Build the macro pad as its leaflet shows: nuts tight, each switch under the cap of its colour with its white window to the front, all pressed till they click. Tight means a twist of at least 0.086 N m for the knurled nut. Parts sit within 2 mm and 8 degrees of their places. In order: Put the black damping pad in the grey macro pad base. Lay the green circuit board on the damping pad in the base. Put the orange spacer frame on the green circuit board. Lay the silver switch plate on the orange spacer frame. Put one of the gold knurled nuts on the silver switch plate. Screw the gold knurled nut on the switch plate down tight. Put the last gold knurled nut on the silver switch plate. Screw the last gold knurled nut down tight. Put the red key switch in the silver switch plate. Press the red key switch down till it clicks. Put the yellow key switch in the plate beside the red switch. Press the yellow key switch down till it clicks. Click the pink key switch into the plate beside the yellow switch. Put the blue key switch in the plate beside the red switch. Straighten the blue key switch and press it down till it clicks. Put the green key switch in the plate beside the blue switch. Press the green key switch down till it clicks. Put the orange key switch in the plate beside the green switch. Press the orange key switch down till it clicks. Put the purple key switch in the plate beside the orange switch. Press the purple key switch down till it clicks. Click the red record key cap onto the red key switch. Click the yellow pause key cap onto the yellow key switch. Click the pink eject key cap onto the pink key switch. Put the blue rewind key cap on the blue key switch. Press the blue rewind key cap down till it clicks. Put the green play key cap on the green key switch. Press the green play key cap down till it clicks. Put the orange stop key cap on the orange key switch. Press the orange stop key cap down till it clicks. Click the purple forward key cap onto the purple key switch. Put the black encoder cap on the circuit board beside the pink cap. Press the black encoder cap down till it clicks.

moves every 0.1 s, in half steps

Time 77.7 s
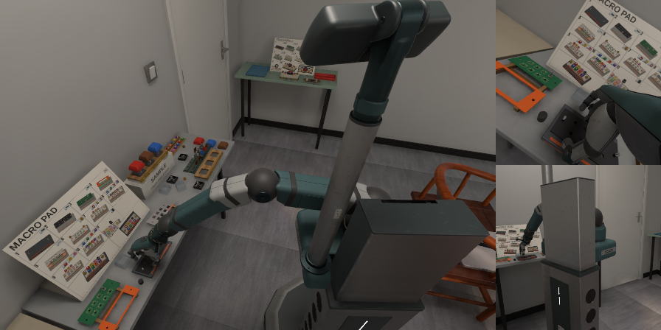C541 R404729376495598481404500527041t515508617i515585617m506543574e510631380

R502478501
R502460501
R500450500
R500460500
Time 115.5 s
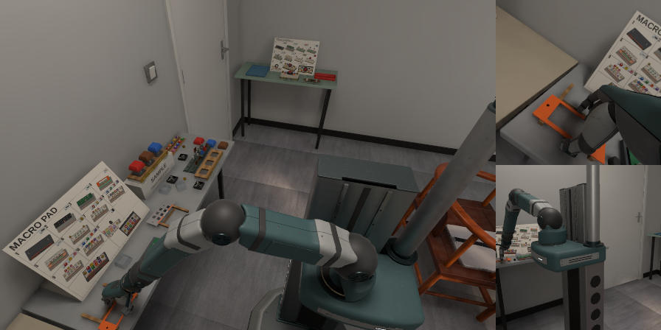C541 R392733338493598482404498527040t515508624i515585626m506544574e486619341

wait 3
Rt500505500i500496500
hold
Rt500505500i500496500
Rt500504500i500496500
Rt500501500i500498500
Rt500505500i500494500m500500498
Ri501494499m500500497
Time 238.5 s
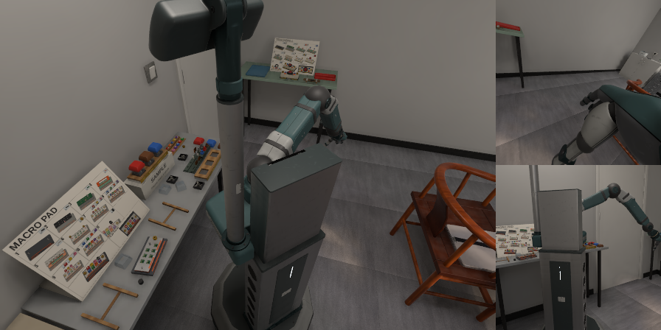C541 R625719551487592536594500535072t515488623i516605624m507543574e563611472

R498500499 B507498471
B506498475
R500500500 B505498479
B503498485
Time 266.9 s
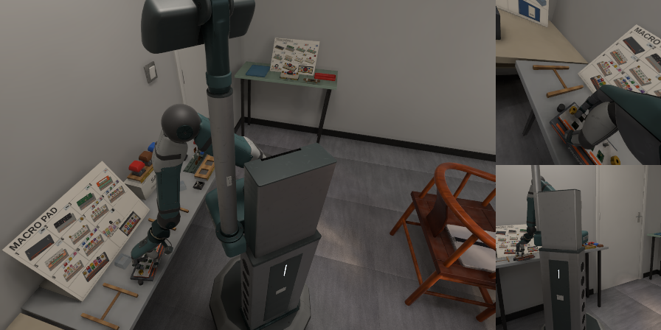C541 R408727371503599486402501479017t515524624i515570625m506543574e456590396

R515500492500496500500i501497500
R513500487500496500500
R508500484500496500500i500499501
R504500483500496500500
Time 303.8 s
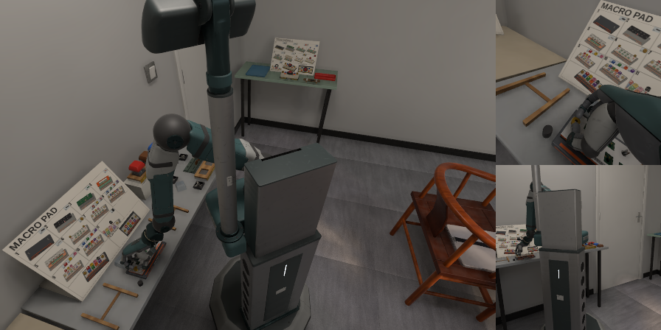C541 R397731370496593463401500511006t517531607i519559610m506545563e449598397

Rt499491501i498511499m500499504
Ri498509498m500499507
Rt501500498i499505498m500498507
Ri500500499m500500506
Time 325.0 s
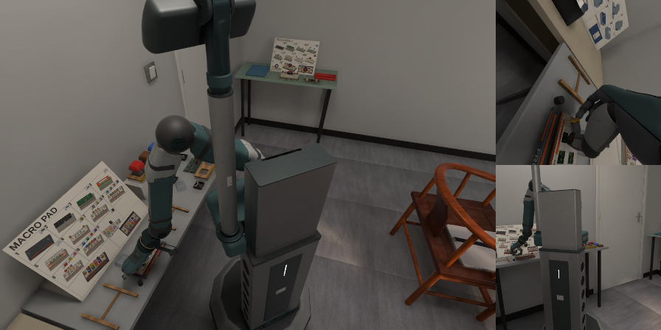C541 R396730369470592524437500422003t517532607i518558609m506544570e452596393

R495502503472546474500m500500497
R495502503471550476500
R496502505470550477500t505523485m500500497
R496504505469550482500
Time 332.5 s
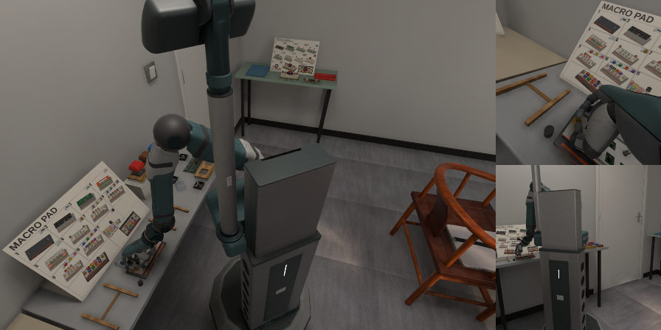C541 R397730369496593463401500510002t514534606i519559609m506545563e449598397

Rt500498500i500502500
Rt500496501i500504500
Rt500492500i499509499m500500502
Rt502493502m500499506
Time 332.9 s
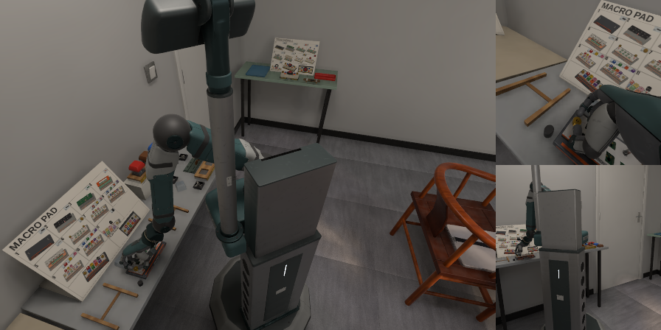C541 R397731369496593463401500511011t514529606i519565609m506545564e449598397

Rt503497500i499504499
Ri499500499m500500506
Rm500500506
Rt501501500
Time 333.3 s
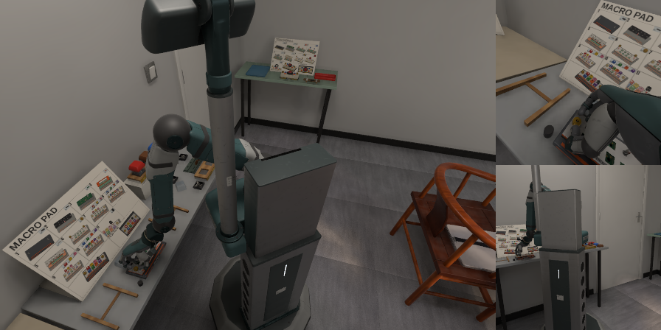C541 R397731369496593463401500511013t516527606i518567608m506544571e449598397

Rm500500503
hold
Rm500500501
R499494502t499491500i498509499
R500478503t498484508i498519511
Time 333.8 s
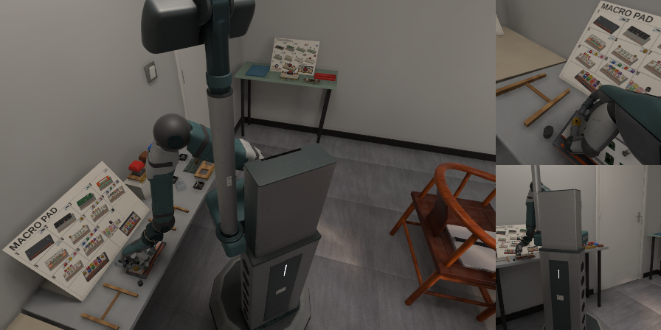C541 R397730369496593463401500511018t517524607i517571608m506544574e449598397

R505462504t499478516i498529518
R516452508t498470516i499531514
R528458510t501475509
R534476513t500483501
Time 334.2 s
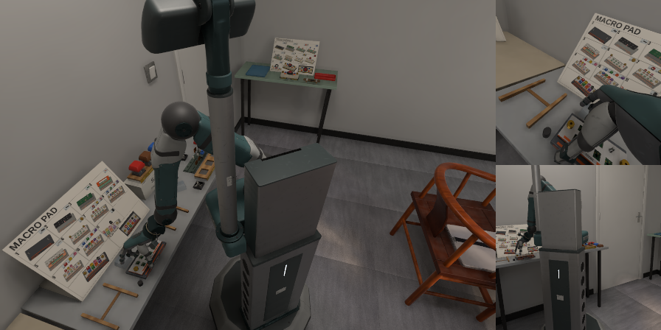C541 R400721371496593463401500511067t516492624i515604624m506544574e456590399

R531492510
R516500506
R506500502
hold
hold
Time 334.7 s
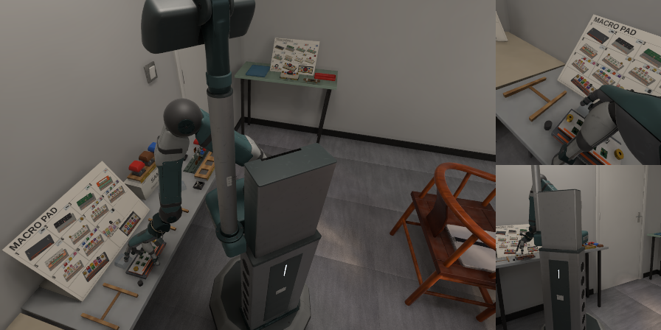C541 R404721372496593463401500511071t516488623i515605623m506544574e457588400

hold
B500500499
B500500491
B500500477
B500500460
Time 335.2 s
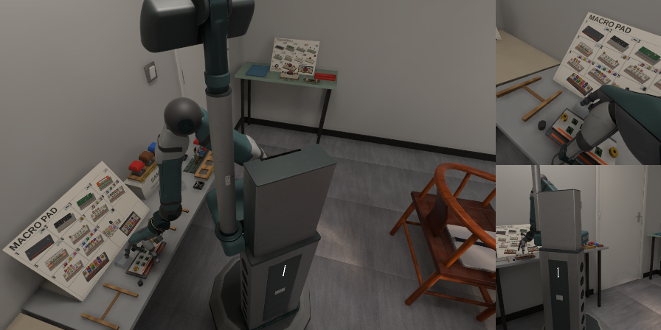C541 R403721375495593464401500514071t516488623i515605624m506544574e457588402

B500500447
R499500502 B500500437
R500500503500502500500 B500500429
B500500424
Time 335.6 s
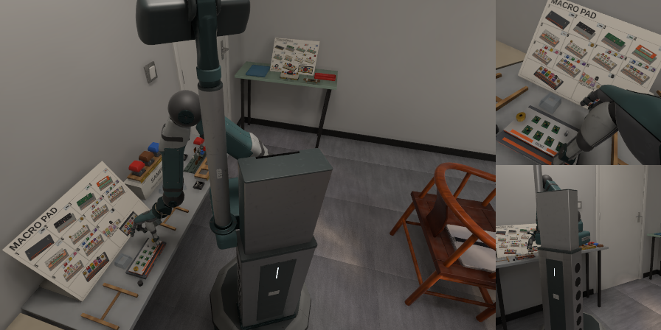C541 R399721399488593465406500534071t516488623i515605623m506544574e457589412

B500500423
R500500500500500500500 B500500425
B500500431
B500500439
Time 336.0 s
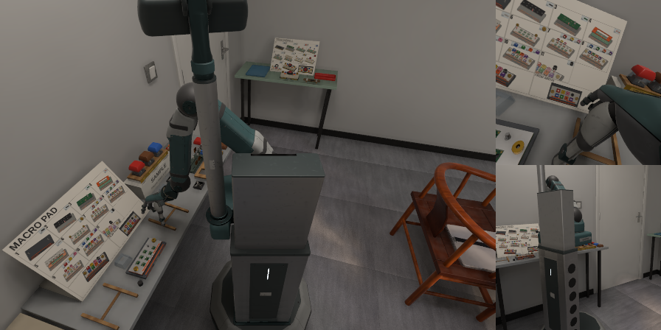C541 R400721422481593468414500551071t516488623i515605623m506544574e460589425

B500500450
B500500463
R501498498 B500500478
R500498497 B502500492
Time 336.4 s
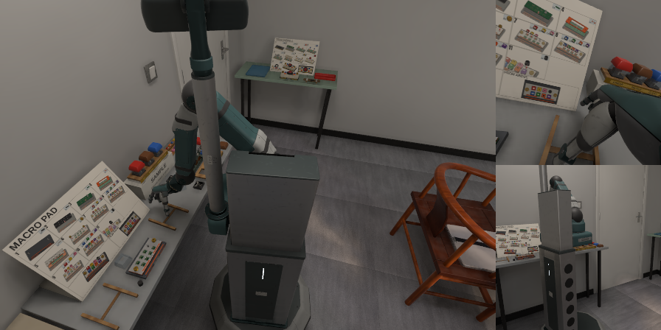C541 R402721435478593470420500560071t516488623i515605623m506544574e463588432

R500500497 B507500498
B517500497
B528500493
B538500491
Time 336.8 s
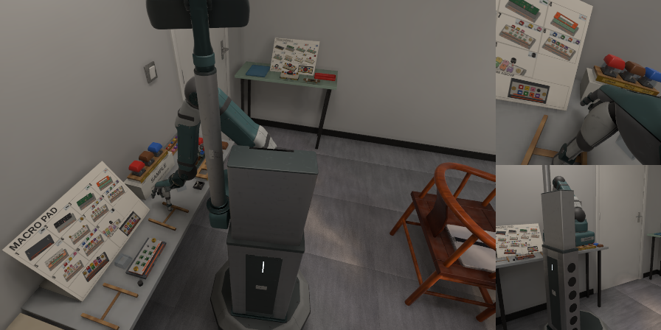C541 R404721445477593471421500561071t516488623i515605623m506544574e464589438

B546499488
B554499486
B561499485
B566499485
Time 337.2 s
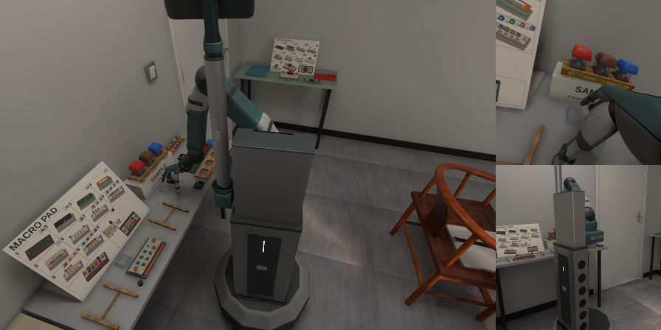C541 R408721468476593471423500564071t516488623i515605623m506544574e468589462

B570499483
B572499483
B572499482
B571499482
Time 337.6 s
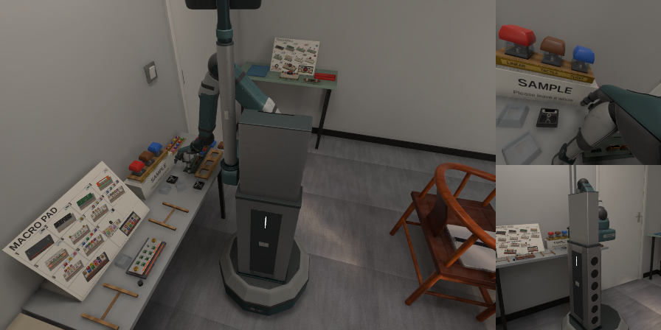C541 R416721507475593473427500568071t516488623i515605623m506544574e474589493

B568499483
B564499484
B557499486
B550499488
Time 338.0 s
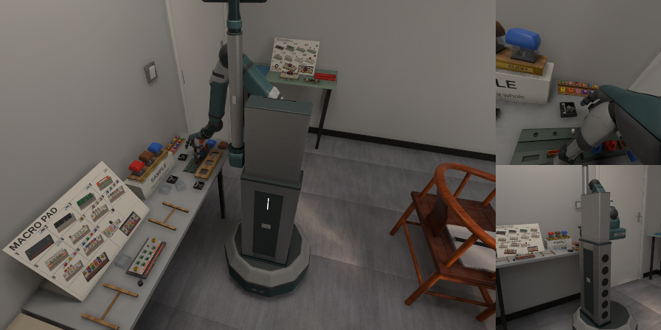C541 R424721537474593474430500571071t516488623i515605623m506544574e482589522

B543499490
B533500492
B523500495
B512500497
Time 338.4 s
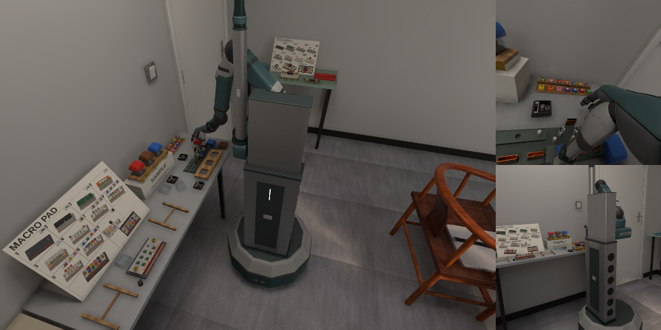C541 R428721551473593474431500573071t516488623i515605623m506544574e487589537

hold
hold
hold
R489500504504494498500
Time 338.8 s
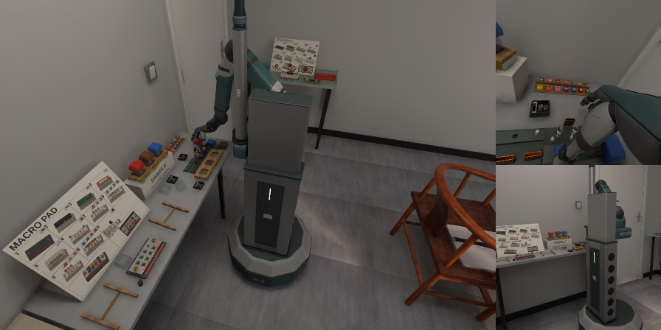C541 R428721552473593475431500573071t516488623i515605623m506544574e487589538

R475500508507488495500
R458500509512482492500
R447500513516478490500
R442500517519474490500
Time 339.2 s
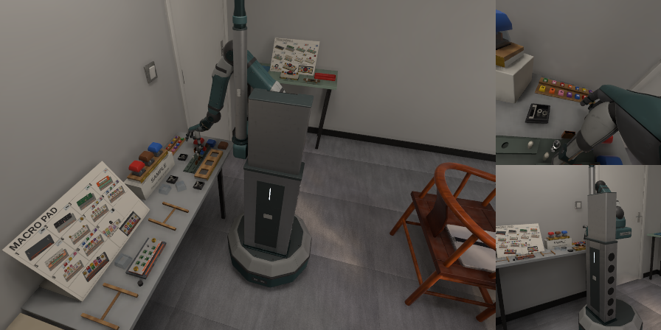C541 R419721554482596480422498563071t516488623i515605623m506544574e485590538

R438500518519472490500
R436498517519472490500
R435498519519472490500
R435498519519472490500
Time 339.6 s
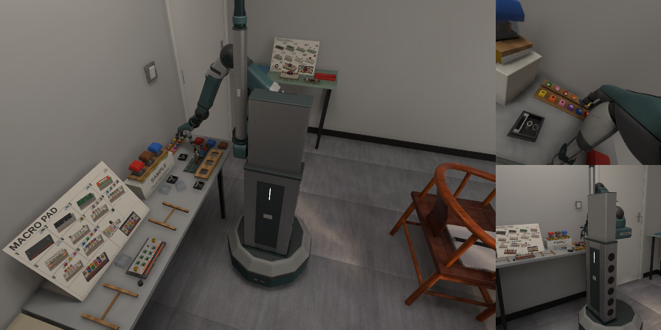C541 R406721559493599492411497545071t516488623i515605623m506544574e481594538

R435498519519472490500
R438496518516474490500
R445500516515476492500
R461512512512482495500
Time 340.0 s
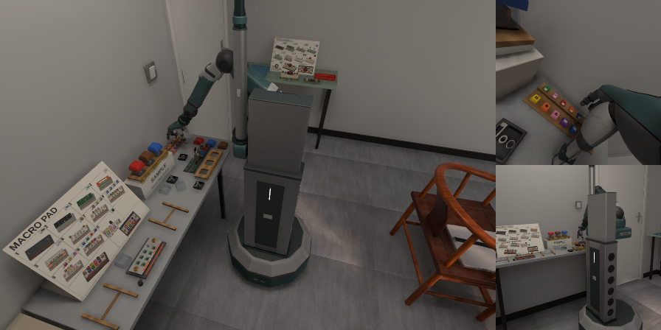C541 R395721563501600503404500528071t516488623i515605623m506544574e477600539

R479522506507490498500
R493518502
hold
hold
R500498500500500500500
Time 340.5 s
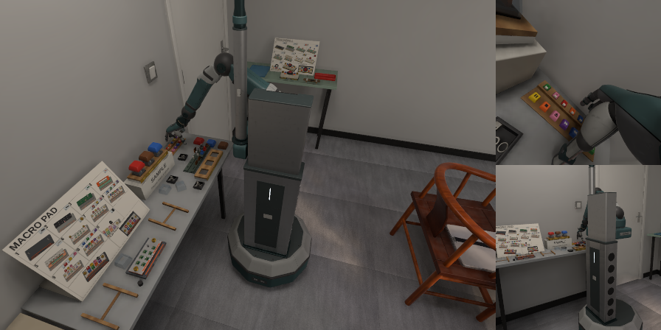C541 R393724563501600504403500525071t516488623i515605623m506544574e474603540

hold
hold
hold
hold
R489512501
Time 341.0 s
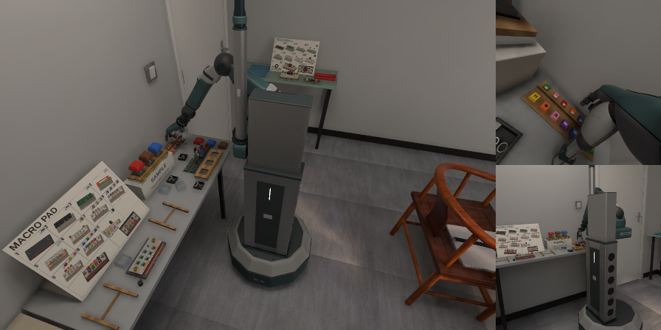C541 R393724563501600504403500525071t516488623i515605623m506544574e474603540

R479526503
R481534505
R490534502
R500530500
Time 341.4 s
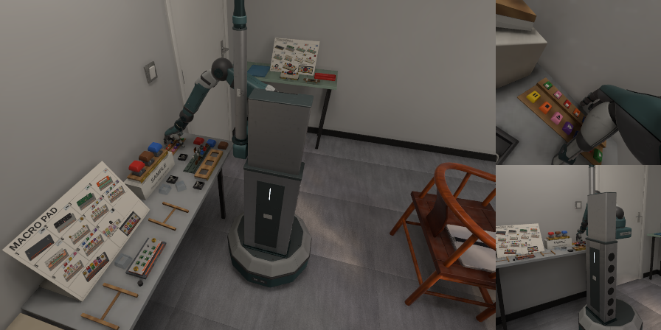C541 R389731564501600504403500525071t516488623i515605623m506544574e471609541

R504526498
R510514498
R514504496
R518500494
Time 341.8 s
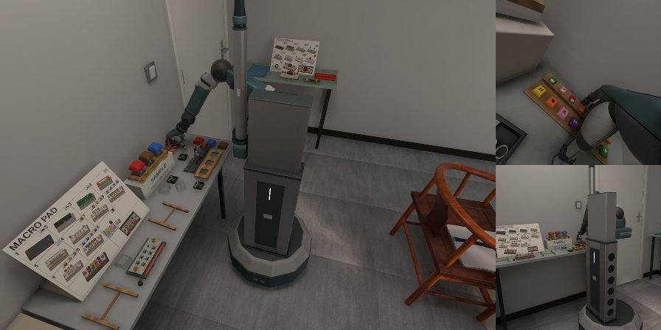C541 R391734563501600504403500525072t516488623i515606623m506544574e470611541

R518500494
R519500495
R519498495
R519500495
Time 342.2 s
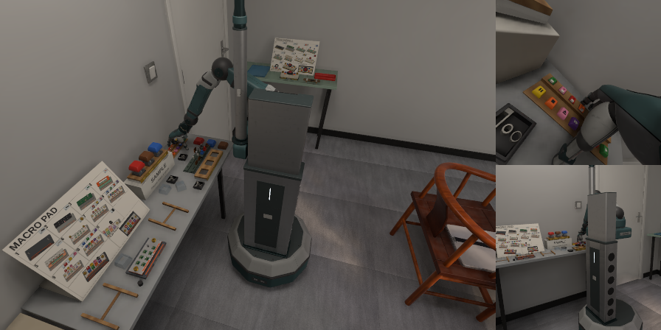C541 R395734562501600504403500525072t516488623i515606623m506544574e471609541

R517498496
R510486498i501499500
R501474498
R498464499
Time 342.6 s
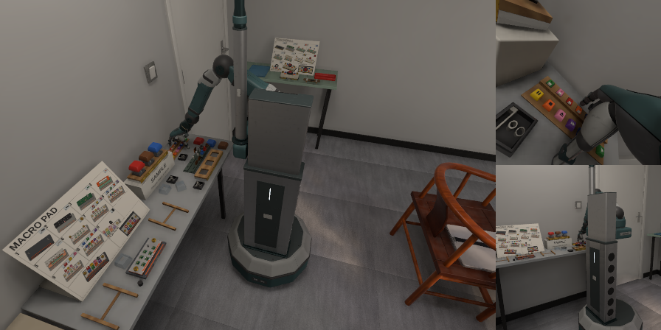C541 R397731562501600504403500525071t516488623i516605623m506544574e473606540

R500462500i500501500
R500472500
hold
hold
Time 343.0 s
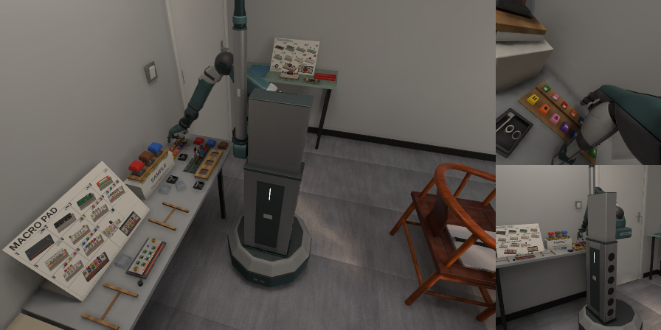C541 R397726562501600504403500525072t516488623i516606623m506544574e475602539

hold
hold
hold
R497500500t499503501i499494502
R492500501502500501500t499511501i499481497
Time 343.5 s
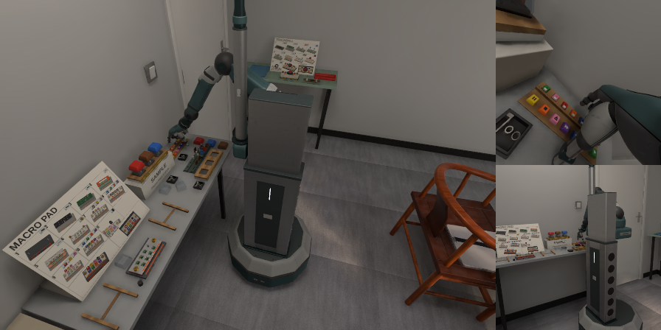C541 R396726562501600504403500525069t515489623i515603624m506544574e475602539

R490500499
R488502498500500503500t500512500i500487492
R490502497t500509496i501488485
R491500498t500511490i501489488
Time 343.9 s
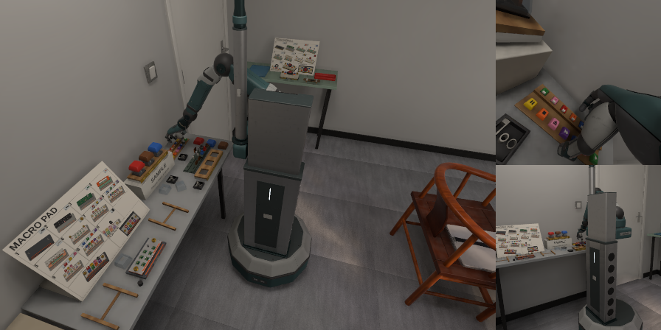C541 R394726561500600504403499525042t515505623i515579613m506544574e474604539

R490498499502498501500t501513483i502490491
R490500499t501511485i501491497
R490500499500500503500t501511491i502487500
R491500498t501510497i501490500
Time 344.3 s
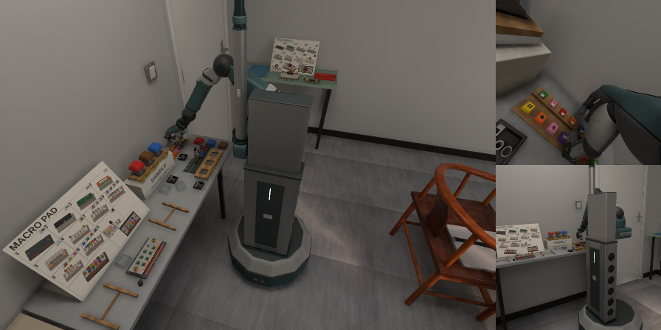C541 R392726561498600505403497525021t516519607i517566608m506544574e473605539

R491500498500500503500t501512499i500495500
R491502498i500498500
R488502498t501506500i500499500
R488500498500500503500t500499500i501497499
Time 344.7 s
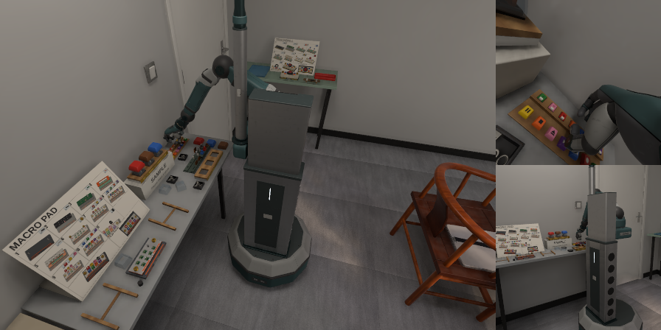C541 R390727561498600505403496524009t518530607i518563608m506544574e472606539

R490500499t500504497i502491495m500500498
R491500498t500501499i500498499m499500500
R491500498502498501500t501507497i501494497m500500498
R490500499t500500502i499505503m500500501
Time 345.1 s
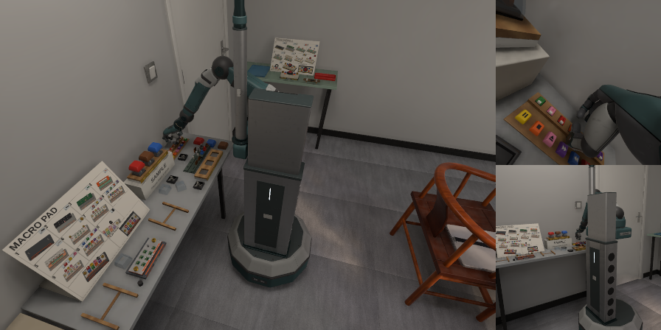C541 R388727561496600506403495523002t518533604i519557605m506544573e472607539

R490506499
R491514498499500502500t500498502
R496520499
R498518499
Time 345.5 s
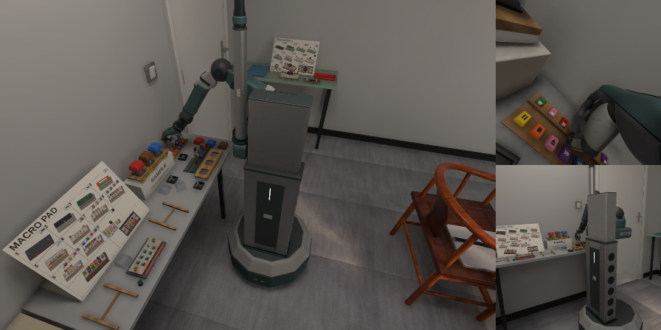C541 R386729561495600505403494524006t518532606i518562608m506544574e470609539

R501512498
hold
hold
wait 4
R498510493499500502500
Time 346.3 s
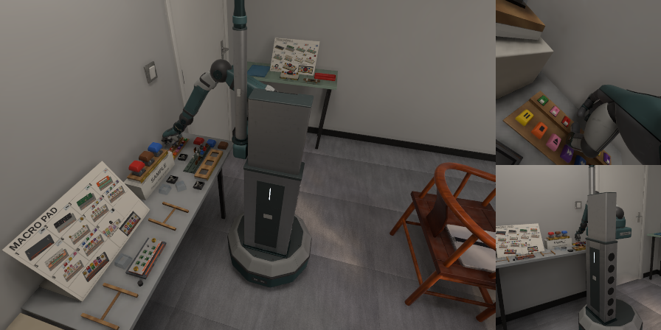C541 R386731560495600505403494524006t518532606i518562608m506544574e470610539

R497520485
R496524486497500500500
R499520494
R501512498
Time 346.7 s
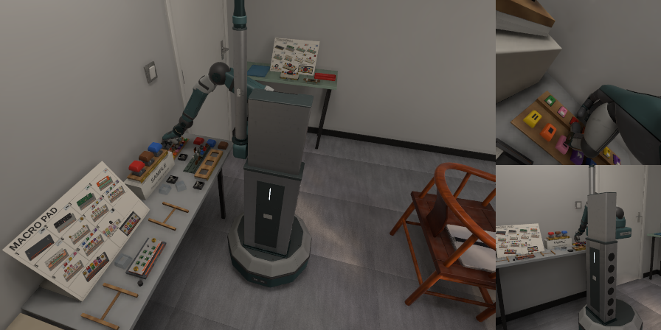C541 R385734558495600504403494524006t518532606i518562608m506544574e468613538

hold
hold
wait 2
Rt500505500i501495500
hold
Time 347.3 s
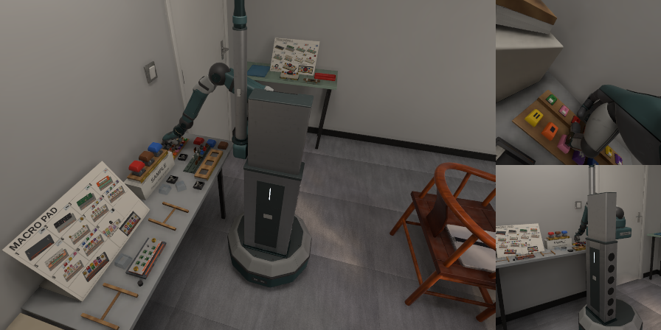C541 R386735558495600504403494524006t518532606i518562608m506544574e468614538

Rt500501500i500495500
Rt500500499i500499499
Rt500503497i500496497m500500498
Rt501508496i501493496m500500497
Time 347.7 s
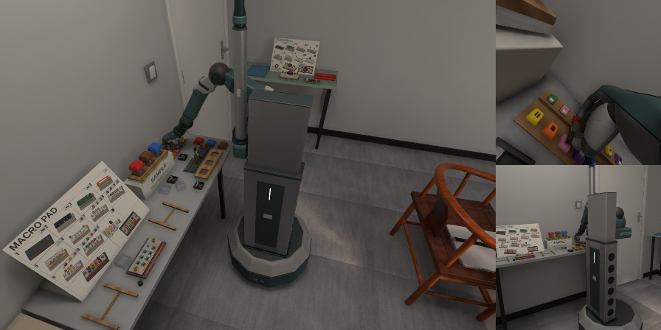C541 R386735558495600504403494524003t518533607i518559608m506544574e468614538

R500494500t501508496i501492496m500500497
R500486500t501509496m500500497
R500474500i502491496m500500497
R502462501m500500497
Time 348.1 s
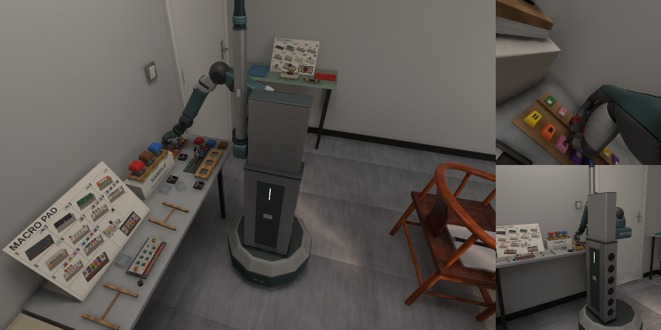C541 R385733558495600504403494524003t518533607i518559608m506544570e469612538

R502458501t501510495m500500497
R500460500
R500472500m500500497
R500486500
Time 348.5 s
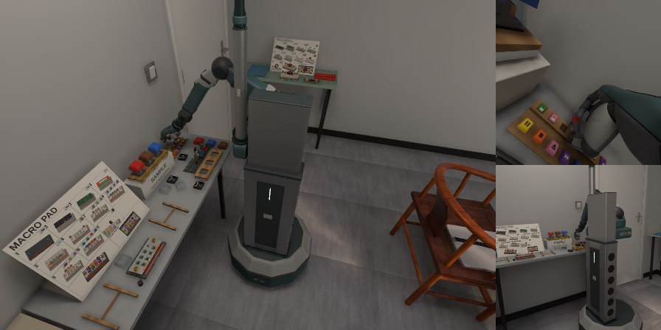C541 R385726558495600504403494524003t517533607i519558608m506544567e472607537

Rm500500497
hold
hold
Rm500501499
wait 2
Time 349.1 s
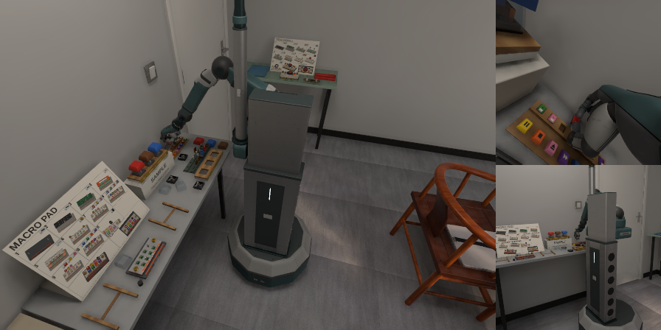C541 R386725558495600504403494524003t517533607i519558608m506545563e472606537

R510500519500504500500
R521500544500508500500
R533498569500514500500
R542498587500518500500
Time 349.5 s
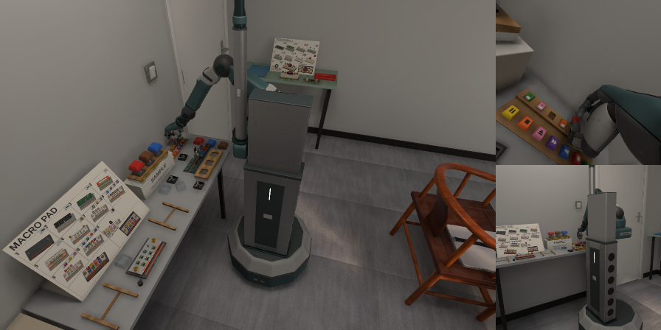C541 R389725566495600504405494529003t517533607i519558608m506545563e473606541

R547500597500520500500
R550500602500520500500
R551500605500520500500
R552498606501520498500
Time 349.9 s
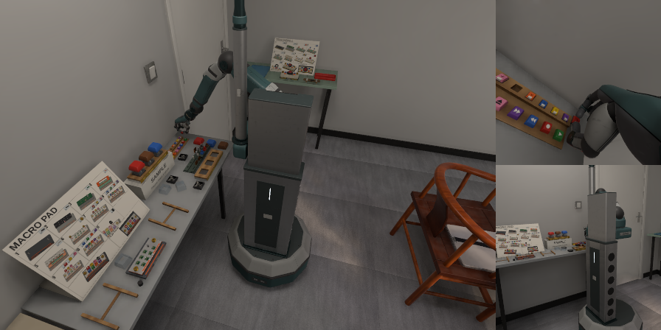C541 R400725589496600505411494544003t517533607i519558608m506545563e478605550

R556500604501520498500
R559500601500520500500
R564500598500522500500
R565498596500520500500
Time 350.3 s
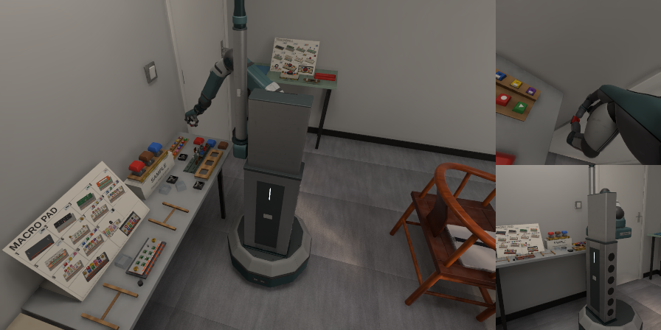C541 R410725607497600505417494556003t517533607i519558608m506545563e483605559

R571498596501520498500
R574500593500520500500
R577500588500522500500
R582500586500520500500
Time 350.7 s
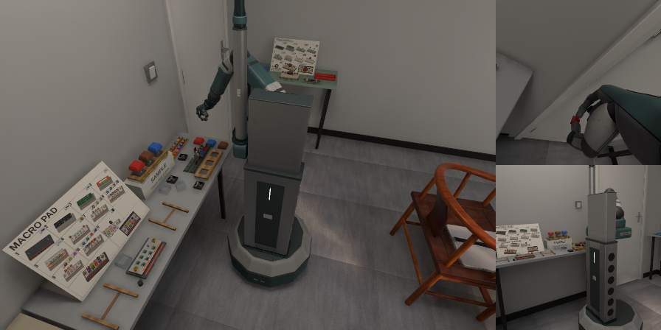C541 R427724627497600505428495569003t517533607i519558608m506545563e490605568

R584500583501520498500
R587500580500520500500
R588500576500520500500
R593498573500520500500
